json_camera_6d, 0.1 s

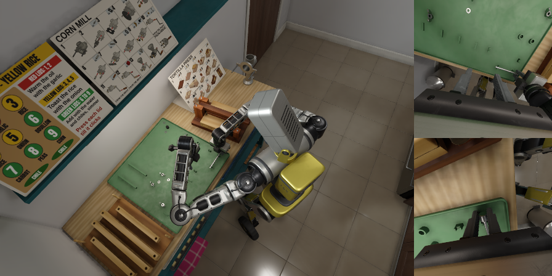R 83 85 1389, 10 48 87, 82 45 -35, 19. L -71 125 1165, 10 49 87, 46 -79 40, 48. Base. Camera 1279, -9 -49 -87
{"right": {"position": [0.083, 0.085, 1.389], "rotation": [0.561, -0.749, 0.352, 0.822, 0.452, -0.347], "gripper": 0.019}, "left": {"position": [-0.071, 0.125, 1.165], "rotation": [-0.883, -0.358, 0.303, 0.458, -0.794, 0.399], "gripper": 0.048}, "base": [0.000, 0.000, 0.000]}

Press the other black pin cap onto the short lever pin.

{"right": {"position": [0.083, 0.083, 1.387], "rotation": [0.561, -0.749, 0.352, 0.822, 0.452, -0.346], "gripper": 0.000}, "left": {"position": [-0.072, 0.123, 1.167], "rotation": [-0.883, -0.358, 0.303, 0.458, -0.794, 0.399], "gripper": 0.048}, "base": [0.000, 0.000, 0.000]}
